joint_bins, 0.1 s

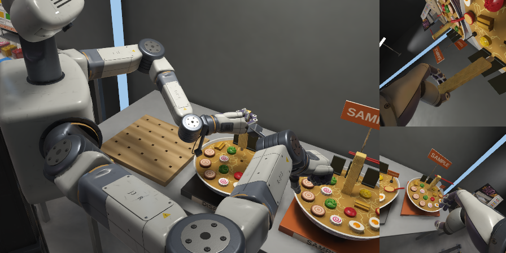R joints 123 72 -124 114 62 -46 51, 580 -329 311, 21 2 -98, 97 9 21, 35, tips 15 22 125, 24 71 125, 7 71 125, -10 40 66, -22 39 60. L joints 86 18 -113 103 -11 -85 26, 646 44 273, 83 56 -4, -56 83 -3, 24, tips 15 -27 124, 24 -66 126, 7 -66 125, -10 -43 56, -22 -41 51. Torso joints 777. Base. Camera 44 -757 888, 36 74 -56, 91 -42 3

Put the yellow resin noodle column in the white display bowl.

128 128 128 128 128 128 128 93 128 128 128 128 128 128 128 128 128 128 128 128 128 128 128 125 126 127 124 126 128 128 26 128 128 128 128 128 128 128 128 128 128 128 128 128 128 128 128 128 128 128
